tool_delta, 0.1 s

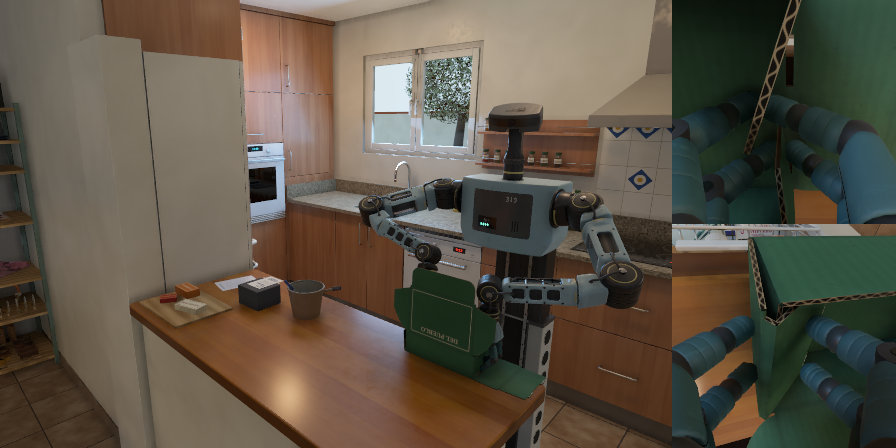R 281 627 1301, -7 88 -48, 76 -26 -59, 31, tips 18 -26 131, 19 21 130, -19 19 130, -19 -26 131. L 406 671 1136, -1 100 0, 70 1 -72, 0, tips 19 -7 123, 19 -22 129, -19 -8 128, -19 7 129. Base. Camera 1627, 0 23 97, 100 1 0

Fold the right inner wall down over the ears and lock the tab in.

R503497514526500501487t500506499i500491498m500493498r500509498 L500500506499500500500t500494496i500504500m500504499r500496499 B500500500
